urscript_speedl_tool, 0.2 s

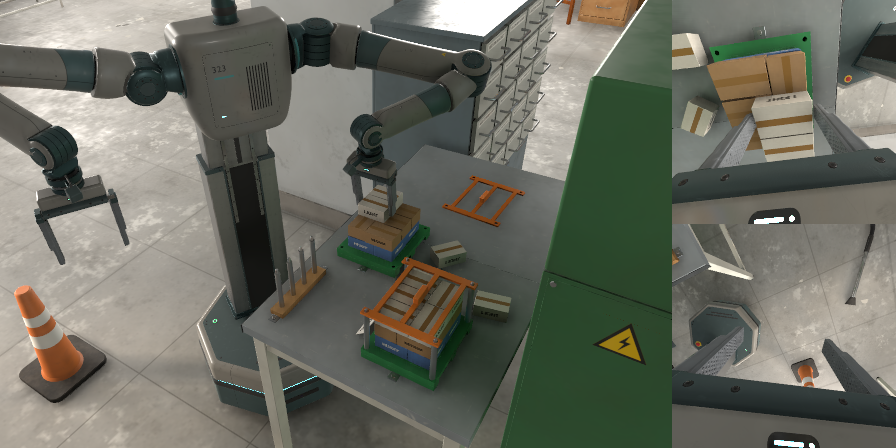R -582 787 969, 0 100 0, -90 0 -43, 128. L 72 934 1298, 9 99 14, -84 0 54, 95. Base. Camera 1070, -3 61 79, 100 4 0

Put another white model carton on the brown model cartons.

speedl(in_tool([0.000, 0.000, 0.000, 0.00, 0.00, 0.00]), a=5) # right
rq_move(0) # right
speedl(in_tool([-0.007, -0.019, -0.116, 0.00, 0.00, 0.00]), a=5) # left
rq_move(67) # left
set_base([0.000, 0.000, 0.00])
